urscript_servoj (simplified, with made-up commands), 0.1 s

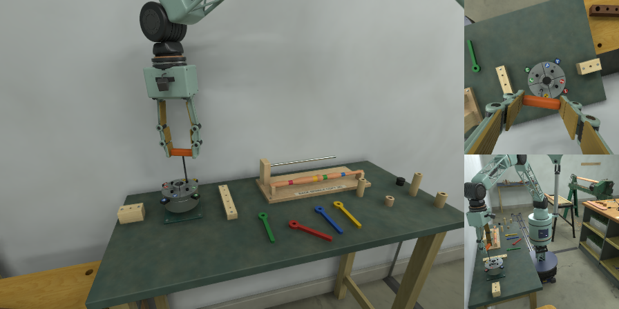R joints 39 40 75 0 65 -105, 727 -569 1069, 0 0 -100, 92 -40 0, 73. Torso joints 75. Base. Camera 699 93 1325, -17 -90 -40, -98 21 -4
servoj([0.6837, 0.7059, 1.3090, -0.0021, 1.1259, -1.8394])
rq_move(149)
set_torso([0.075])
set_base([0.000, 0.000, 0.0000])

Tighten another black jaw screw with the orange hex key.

servoj([0.6834, 0.7056, 1.3108, -0.0024, 1.1248, -1.4813])
rq_move(163)
set_base([0.000, 0.000, -0.0002])
